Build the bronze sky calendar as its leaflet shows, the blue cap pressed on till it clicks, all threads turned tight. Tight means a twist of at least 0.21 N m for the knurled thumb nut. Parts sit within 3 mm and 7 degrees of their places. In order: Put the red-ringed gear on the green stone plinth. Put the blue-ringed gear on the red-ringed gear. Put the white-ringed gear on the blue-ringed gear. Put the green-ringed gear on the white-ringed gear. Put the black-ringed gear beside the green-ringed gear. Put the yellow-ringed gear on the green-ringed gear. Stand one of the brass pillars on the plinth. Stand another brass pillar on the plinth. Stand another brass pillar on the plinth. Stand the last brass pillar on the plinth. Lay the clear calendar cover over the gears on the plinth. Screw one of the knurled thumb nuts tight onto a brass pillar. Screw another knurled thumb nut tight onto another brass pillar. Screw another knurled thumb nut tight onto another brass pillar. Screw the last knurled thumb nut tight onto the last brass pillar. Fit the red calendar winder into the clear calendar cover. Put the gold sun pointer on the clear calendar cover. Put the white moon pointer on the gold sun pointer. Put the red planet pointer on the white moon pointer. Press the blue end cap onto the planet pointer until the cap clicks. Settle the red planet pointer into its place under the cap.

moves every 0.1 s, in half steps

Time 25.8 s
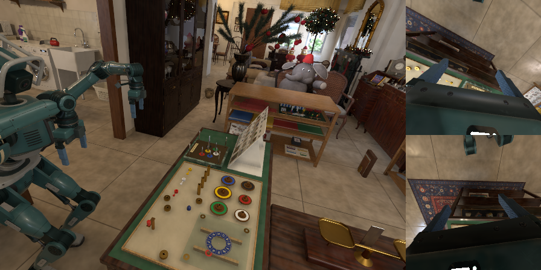C528 R386626418499600500506500600110e347583356 L423612502500600500506500600110e364571548

hold
R500496500 L500496500
R500484500e500484500 L500484500e500484500
R500468500e500466500 L500468500e500466500
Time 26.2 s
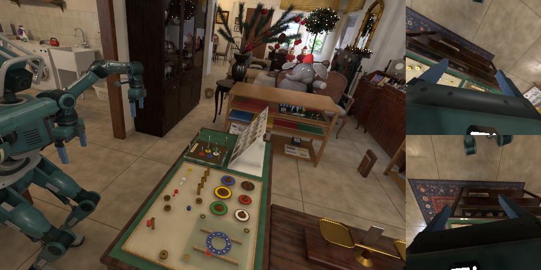C528 R386623418499600500506500600110e347581356 L423609502500600500506500600110e364570547

R500456500e500458500 L500456500e500458500
R500448500e499456502 L500448500e499458497
R500452500e499458502 L500452500e499458497
R500460500e500460500 L500460500e500460500
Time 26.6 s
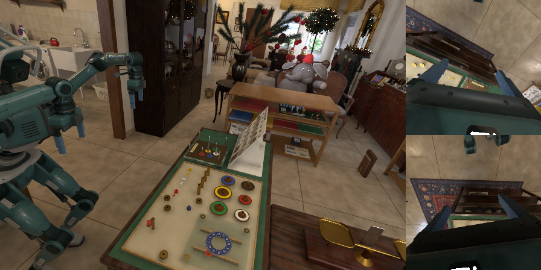C528 R386612418499600500506500600110e346572356 L423599502500600500506500600110e364560547

R500462500e500460500 L500462500e500460500
R500460500e500460500 L500460500e500460500
R500462500e500462500 L500462500e500462500
R500464500e500462500 L500464500e500462500
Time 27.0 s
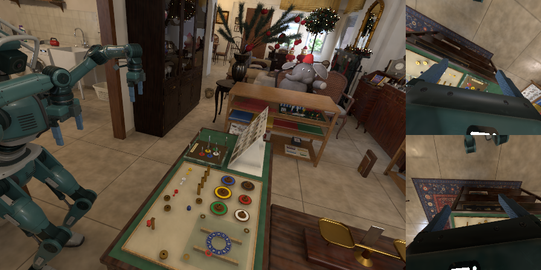C528 R386604418499600500506500600110e346563356 L423590502500600500506500600110e364551547

R500468500e501464498 L500470500e501464503
R500480500e501472498 L500480500e501470505
hold
hold
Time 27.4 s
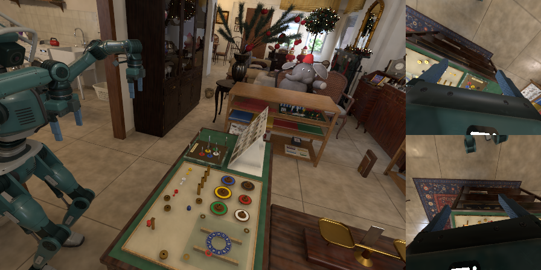C528 R386600418499600500506500600110e347557356 L423586502500600500506500600110e364545548

hold
hold
hold
B502500501
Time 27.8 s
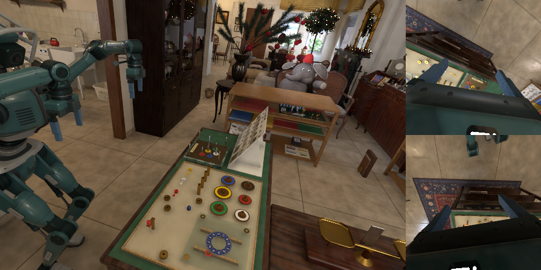C528 R386600418499600500506500600110e347557356 L423586502500600500506500600110e364545548

B507501505
B516503511
B525504517
B534506523
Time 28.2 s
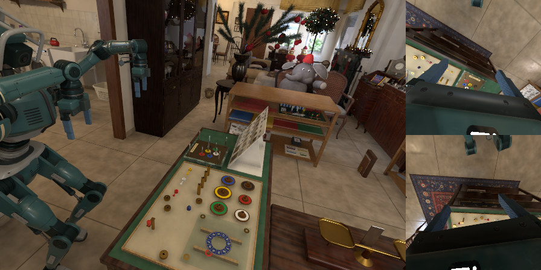C528 R396600423499600500502500600110e356557358 L430586508501600500502500600110e368545550

B542507528
B549509533
B554510537
B559511541
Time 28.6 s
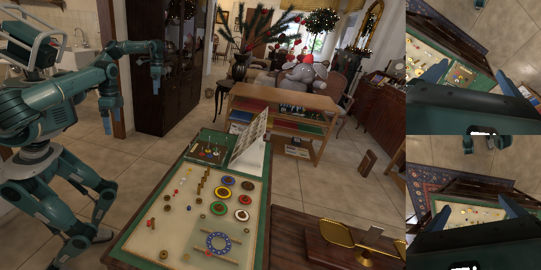C528 R419600435499600500493500600110e388557368 L445586523501600500493500600110e381545561

B562512543
B565513545
B567513546
B566513546
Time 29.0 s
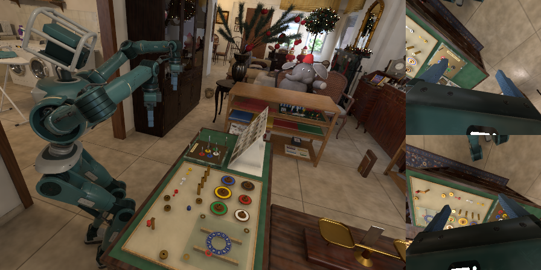C528 R455600460499600500478500598110e429557387 L467586552500600500478500598110e396545576

B566513546
B564512544
B560511541
B556511539
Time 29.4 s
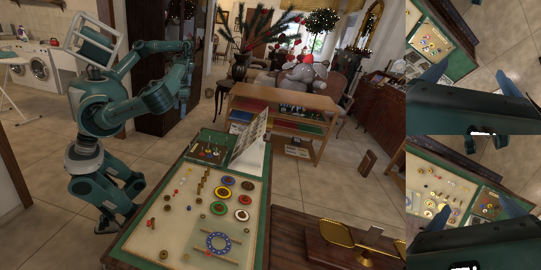C528 R482600486499600499465500594110e467557410 L482586578500600500465500594110e408545594

B550510535
B544508530
B536506525
B529505520
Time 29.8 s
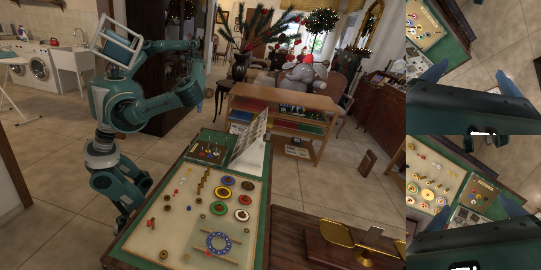C528 R497600504499600499458500591110e492557430 L489587596500600500458500591110e415545607

B521503514
B511502508
hold
hold
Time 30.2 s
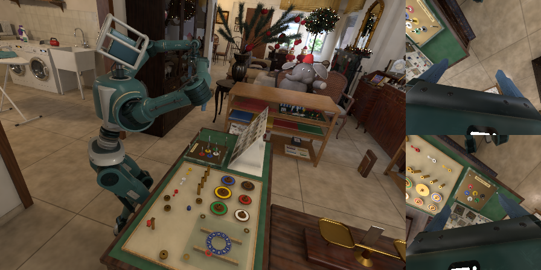C528 R501600511499600499455500589110e499557437 L491586602500600500455500589110e417545611

hold
hold
hold
hold
hold
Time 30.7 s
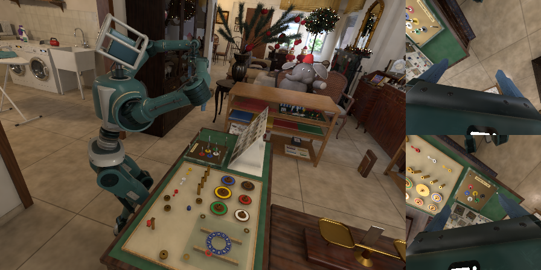C528 R501600510499600499455500589110e499557436 L491586602500600500455500589110e417545611

R505506491500502500460 L492504502
R514514481500504500460 L478512505
R527526463500508500460 L460520511
R538536446500514500460 L442528514500498500500
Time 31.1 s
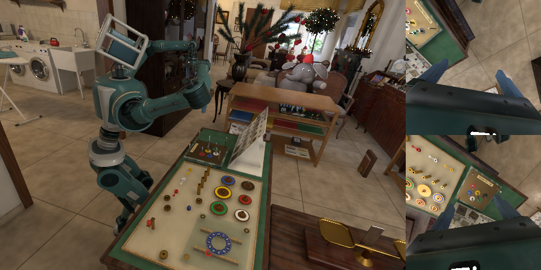C528 R505603506499600499458500591086e499560432 L486589603500600500455500589110e412546615

R548544433500522500460 L427536519
R553550425500528500460e482538437 L416542522500496500500
R556552424500534500466 L412544521
R557552422501536498500 L409544522499496502500e414528537
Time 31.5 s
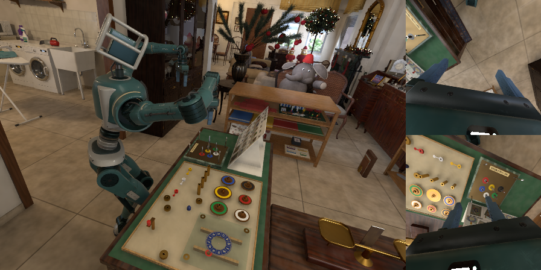C528 R516614490499600500478500598050e495570419 L468598608501600501453500588110e395550625

R553552425498536499500 L411544523499496502500e415534532
R552550426498538499500 L411546523499496502500e417554536
R552546431500538500500 L411546523499496502500e420570535
R551546432500538500500 L410546525499496502500
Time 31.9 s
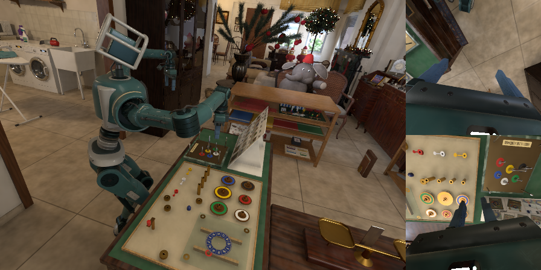C528 R528625474499600500506500600034e491578409 L448608613501600500450500587110e376562632

R548546433500538500500 L411544523499496502500
R549546431500538500500 L412544521499496502500
R549546431499538497500 L420540519501496503500
R548546433499536497500 L436532517
